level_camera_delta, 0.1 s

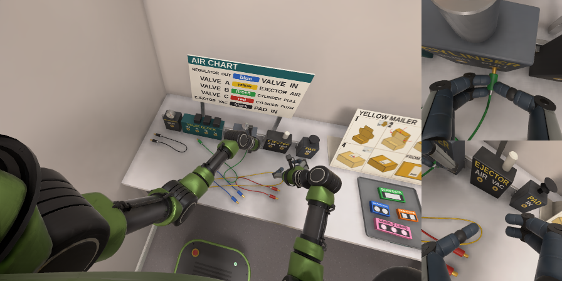R 336 788 370, 17 72 68, 90 -40 19, 40, tips 0 -29 130, 12 28 131, -12 28 131. L 185 860 517, 7 89 44, 99 0 -15, 5, tips 0 11 129, 12 -10 128, -12 -12 130. Base. Camera 904, 0 84 54, 100 0 0

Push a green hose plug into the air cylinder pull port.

R500500500500500500499t500500500i500500500m500500500 L501501502500500500495t500484491i500516490m500519483 B500500500
